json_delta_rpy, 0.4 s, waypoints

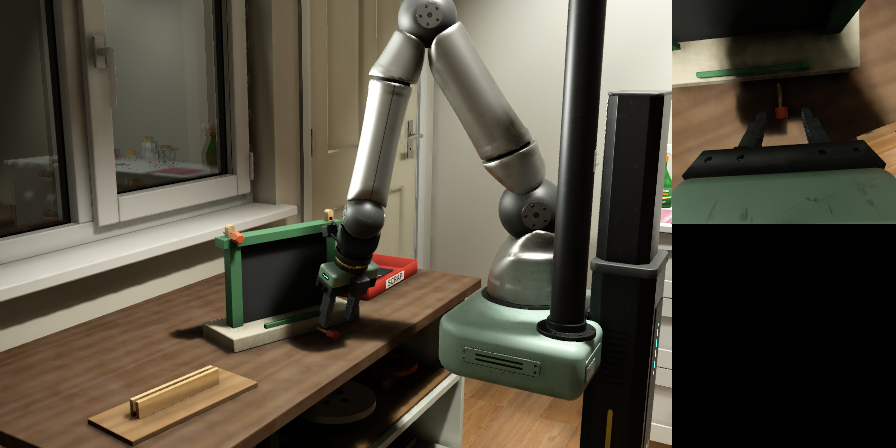R 374 122 48, 33 -11 -94, -33 -94 0, 50. Camera -326 1251 515, 52 -83 -21, -85 -53 0

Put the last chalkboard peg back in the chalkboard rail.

{"arm": {"position": {"x": 2.6, "y": 4.2, "z": -31.7}}}
